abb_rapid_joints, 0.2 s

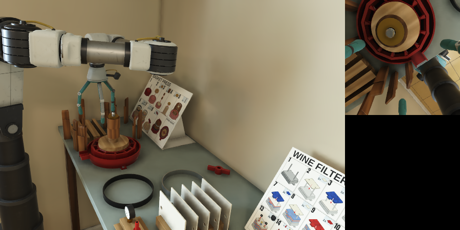R joints 86 43 -91 126 -95 89 77, 337 -92 205, 0 0 -100, -99 -10 0, 141, tips 0 -76 200, 67 39 200, -67 39 200. Torso joints 490. Base. Camera -320 -1073 674, 70 61 -37, 67 -74 6
MoveAbsJ [86.0,43.1,-90.8,125.7,-94.7,89.3,76.9], vmax, fine, tool0;
g_MoveTo 141.5;
Set_thumb [0.0,-76.4,199.5];
Set_index [66.8,38.8,199.5];
Set_middle [-67.4,38.8,199.6];
Set_torso [489.6];
Set_base [0.0,0.0,0.0];

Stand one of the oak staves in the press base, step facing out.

MoveAbsJ [83.9,36.1,-93.4,130.2,-98.2,88.2,74.3], vmax, fine, tool0;
g_MoveTo 121.4;
Set_thumb [0.0,-64.5,199.5];
Set_index [56.9,32.8,199.5];
Set_middle [-57.4,32.8,199.6];
